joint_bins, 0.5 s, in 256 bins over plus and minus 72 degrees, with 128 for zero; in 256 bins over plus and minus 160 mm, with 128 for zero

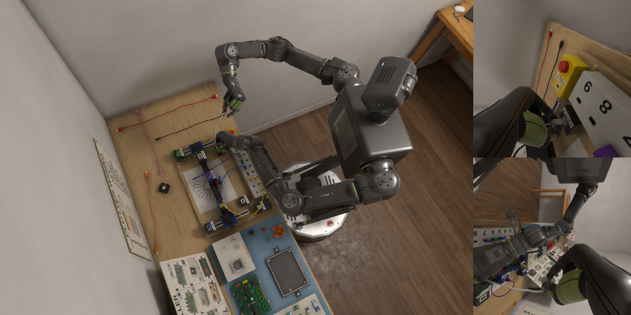R joints 73 47 -46 84 123 -85 -114, 523 -167 319, 53 55 -64, -72 70 0, 0, tips 18 36 125, 17 57 125, 7 45 63, -10 43 56, -22 42 51. L joints 70 2 -90 75 30 -48 4, 568 -142 57, 59 15 -79, -26 97 0, 0, tips 15 -36 125, 16 -57 126, 7 -44 67, -9 -40 59, -21 -40 54. Torso joints 461. Base. Camera 627 468 1424, -9 -37 -92, -99 17 3

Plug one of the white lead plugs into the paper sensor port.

128 128 128 128 128 128 128 0 128 128 128 128 128 128 128 128 128 128 128 128 128 128 128 110 138 138 140 91 140 157 1 128 127 128 128 129 128 128 128 125 127 127 126 128 127 126 127 128 128 128
